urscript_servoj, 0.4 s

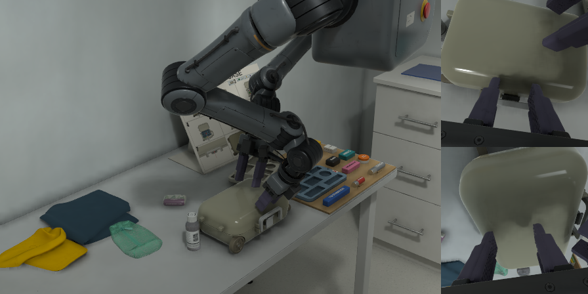R joints 55 29 -105 100 -39 -28 64, 331 -8 122, 6 37 -93, -99 17 0, 51. L joints 57 9 -135 110 -42 -81 -10, 235 51 110, 56 -10 -82, -17 -99 0, 40. Torso joints 589. Base. Camera -423 1209 877, 52 -75 -41, -83 -56 -4
servoj([0.9629, 0.4978, -1.8263, 1.7537, -0.6738, -0.4880, 1.1174]) # right
rq_move(117) # right
servoj([1.0015, 0.1570, -2.3632, 1.9201, -0.7393, -1.4129, -0.1708]) # left
rq_move(146) # left
set_torso([0.589])
set_base([0.000, 0.000, 0.0000])

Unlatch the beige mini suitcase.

servoj([0.9384, 0.4839, -1.8361, 1.7097, -0.6386, -0.4807, 1.0812]) # right
servoj([0.9993, 0.1381, -2.3915, 1.8819, -0.7187, -1.2999, -0.1635]) # left
